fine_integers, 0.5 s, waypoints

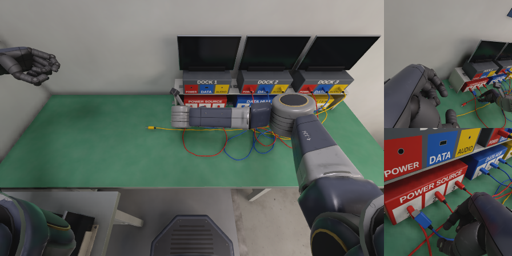R 570 -15 846, 37 20 -91, 49 -87 0, 6, tips 15 32 124, 15 62 126, 6 44 74, -10 40 66, -21 39 59. L 479 386 1139, -16 -82 -56, -98 19 1, 12, tips 18 -28 107, 17 -66 108, 6 -43 74, -10 -40 66, -21 -39 59. Base. Head 0 54. Camera 107 2 1408, 59 0 -81, 0 -100 0
57007,-1482,84559,-28712,-7560,-6340,582,1493,3183,12432,1544,6163,12554,625,4366,7418,-985,4022,6607,-2130,3934,5940,47934,38593,113898,14484,-17476,7668,1170,1772,-2793,10681,1737,-6579,10777,632,-4348,7404,-1024,-3972,6580,-2147,-3910,5941,0,0,0,15,9418

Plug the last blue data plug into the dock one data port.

57539,-1205,82924,-28648,-7497,-6336,614,1481,3156,12487,1522,6224,12564,621,4354,7414,-988,4024,6622,-2103,3937,5942,47912,38591,113926,14485,-17484,7664,1168,1769,-2797,10732,1785,-6613,10779,629,-4358,7426,-1035,-3979,6597,-2098,-3956,5851,9,8,4,-12,9398
